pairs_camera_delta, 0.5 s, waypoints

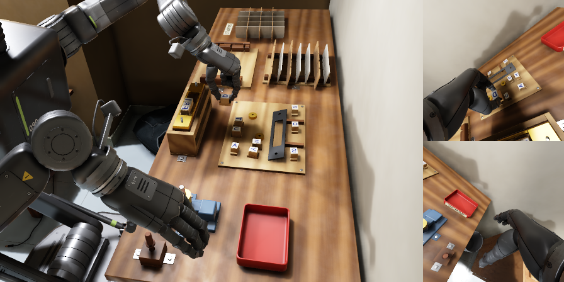R -72 143 585, 6 75 66, 98 8 -18, 96, tips 15 -12 123, 21 106 124, 4 106 125, -13 107 122, -28 104 102. L 35 -115 943, 6 75 65, -98 -6 17, 7, tips 15 -31 124, 15 -63 125, 6 -44 65, -9 -41 57, -21 -40 52. Base. Camera 1480, -6 -75 -66

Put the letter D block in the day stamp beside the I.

R: position x=+0 y=-1 z=+0 rotation rx=-0.1 ry=+0.0 rz=+0.0 | L: position x=-92 y=-36 z=+47 rotation rx=+0.2 ry=+0.3 rz=+0.8 grip=-7 thumb thumb_x=+1 thumb_y=-15 thumb_z=-5 index index_x=+2 index_y=+14 index_z=-5 middle middle_x=+0 middle_y=-1 middle_z=-2 ring ring_x=-1 ring_y=-3 ring_z=-2 little little_x=+0 little_y=-2 little_z=-2 | base forward=+0 left=+0 turn_left=+0.0
